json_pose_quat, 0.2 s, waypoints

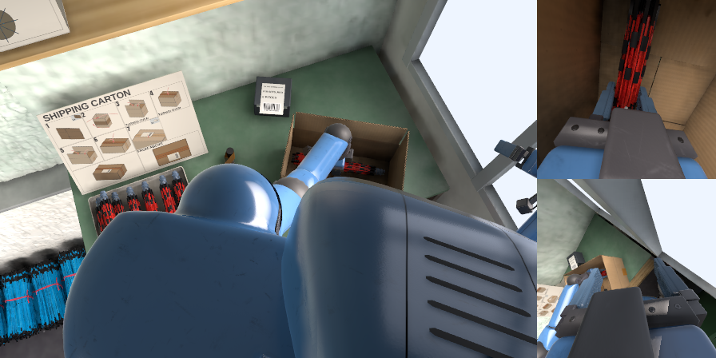R 594 -209 446, 53 34 -78, 12 -94 -33, 94. L 570 171 32, 10 -10 -99, -95 -31 -7, 41. Base. Camera -58 82 1416, 32 17 -93, 47 -88 0
{"right": {"position": [0.594, -0.209, 0.446], "rotation": [0.177, -0.942, -0.011, -0.285], "gripper": 0.094}, "left": {"position": [0.570, 0.171, 0.032], "rotation": [0.008, 0.806, -0.587, 0.071], "gripper": 0.041}, "base": [0.000, 0.000, 0.000]}

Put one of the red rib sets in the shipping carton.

{"left": {"position": [0.569, 0.170, 0.032], "rotation": [0.012, 0.806, -0.587, 0.068], "gripper": 0.051}}
